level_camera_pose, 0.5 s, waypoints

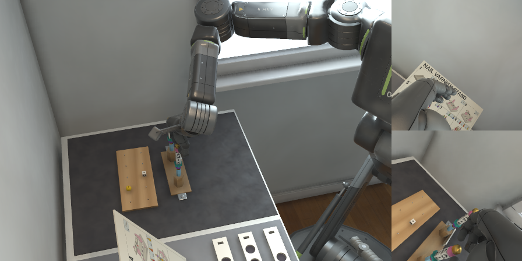R -49 930 863, 1 100 0, -41 0 91, 14, tips 17 27 106, 17 67 108, 6 44 74, -10 41 65, -21 40 59. L 225 702 392, -64 18 75, 76 -1 65, 96, tips 15 12 123, 21 -106 124, 4 -106 125, -13 -107 122, -28 -104 102. Base. Camera 1088, 0 71 71, 100 0 0
R488732466501600500459500591014t500500500i500500500m500500500r500500500l500500500 L556675348436518575576499565096t500500500i500500500m500500500r500500500l500500500 B500500500

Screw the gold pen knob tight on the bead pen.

R490716466501600500439500580029t499490500i498510499m500500499 L556675348436517575576499565096
